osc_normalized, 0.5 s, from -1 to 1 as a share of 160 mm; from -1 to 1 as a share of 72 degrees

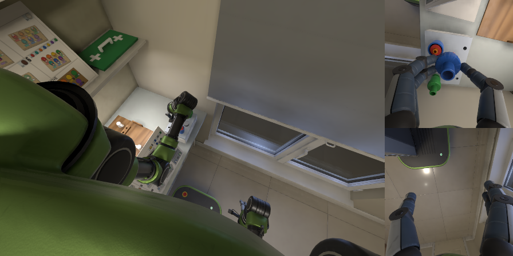R 152 -220 70, 11 0 -99, 99 0 11, 126, tips 0 -75 146, 12 74 147, -12 74 147. L 475 317 207, -1 5 -100, -9 100 5, 42, tips 0 29 145, 12 -30 146, -12 -30 146. Base. Head 25 62. Camera 90 27 991, 43 20 -88, 42 -91 0

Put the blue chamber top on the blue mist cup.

[0.000, 0.000, 0.000, 0.000, 0.000, 0.000, -1.00, 0.000, 0.000, 0.000, 0.000, 0.000, 0.000, 0.000, 0.000, 0.000, -0.016, -0.093, -0.166, -0.009, -0.005, -0.011, 0.56, 0.000, 0.000, 0.000, 0.000, 0.000, 0.000, 0.000, 0.000, 0.000, 0.000, 0.000, 0.000, 0.000, 0.000]
